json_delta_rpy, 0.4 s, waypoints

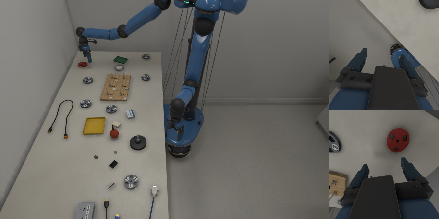R 587 -550 86, 0 0 -100, 0 -100 0, 94. L 443 478 92, 0 0 -100, 0 -100 0, 94. Base. Camera 949 1054 1056, -42 -56 -71, -83 56 4

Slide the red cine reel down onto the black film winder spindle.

{"right": {"position": {"x": 17.5, "y": -21.5, "z": 38.5}}, "left": {"position": {"x": -29.8, "y": 42.1, "z": -0.4}, "rotation": {"roll": 0.1, "pitch": 0.1, "yaw": 0.0}}, "base": {"forward": 0.2, "left": 0.0, "turn_left": 0.0}}
